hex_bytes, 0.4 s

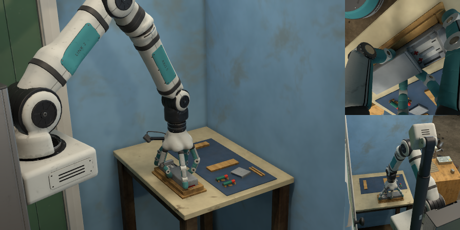R -14 793 1527, 0 100 0, 87 0 49, 49, tips 0 -32 145, 94 -30 142, 17 28 145, -18 27 145, -93 -30 144. Camera 828, -2 36 93, 100 4 0

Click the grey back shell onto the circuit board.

7FF7FB7FD800800800AF48006A98AA8307F17E289290D87F76990C8827D27FB7EF
